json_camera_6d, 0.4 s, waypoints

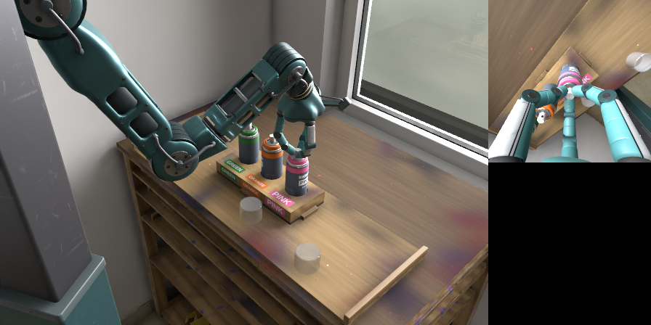R 121 -29 1065, 2 81 59, -59 49 -64, 8, tips 0 -12 151, 11 7 151, -11 6 151. Base. Camera 769, -2 -81 -59
{"arm": {"position": [0.121, -0.029, 1.065], "rotation": [0.807, 0.333, -0.488, -0.590, 0.485, -0.645], "gripper": 0.008, "thumb": [0.000, -0.012, 0.151], "index": [0.011, 0.007, 0.151], "middle": [-0.011, 0.006, 0.151]}, "base": [0.000, 0.000, 0.000]}

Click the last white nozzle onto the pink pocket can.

{"arm": {"position": [0.121, -0.028, 1.065], "rotation": [0.807, 0.333, -0.488, -0.590, 0.486, -0.644], "gripper": 0.000, "thumb": [0.000, 0.004, 0.142], "index": [-0.009, -0.005, 0.137], "middle": [0.009, -0.005, 0.137]}, "base": [0.000, 0.000, 0.000]}
